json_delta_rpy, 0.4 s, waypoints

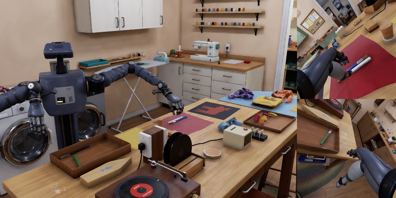R 485 -153 152, 0 0 -100, 100 0 0, 96, tips 15 -12 123, 21 106 124, 4 106 125, -13 107 122, -28 104 102. L 321 710 54, 23 10 -97, -92 -31 -25, 25, tips 15 -27 125, 21 -67 125, 4 -67 125, -12 -67 121, -27 -68 109. Base. Camera 1966 -92 734, -90 33 -30, 35 94 -2

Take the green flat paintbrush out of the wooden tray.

{"right": {"position": {"x": 0.2, "y": -0.1, "z": -0.1}}, "left": {"position": {"x": 18.0, "y": -44.1, "z": 56.2}, "rotation": {"roll": -2.5, "pitch": 4.9, "yaw": -9.3}, "thumb": {"thumb_x": 0.0, "thumb_y": 0.4, "thumb_z": -0.2}, "index": {"index_x": 0.0, "index_y": -0.9, "index_z": 0.2}, "middle": {"middle_x": 0.0, "middle_y": 0.5, "middle_z": -0.3}, "ring": {"ring_x": 0.0, "ring_y": -0.1, "ring_z": 0.0}, "little": {"little_x": 0.1, "little_y": -0.1, "little_z": 0.0}}}
